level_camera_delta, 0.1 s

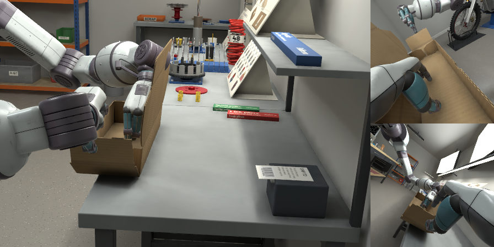R -183 334 1008, 6 77 64, 6 -64 76, 27, tips 21 25 153, 22 90 155, 9 54 93. L -137 458 1336, -10 99 1, 5 0 100, 44, tips 22 -14 153, 21 -102 155, 8 -54 93. Base. Camera 1221, 1 29 96, 100 -4 0

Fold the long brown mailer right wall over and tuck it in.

R498512463504499500499t500500500i500500500m499500500 L499513501499500501485t503496501i499501500m500500500 B500500500
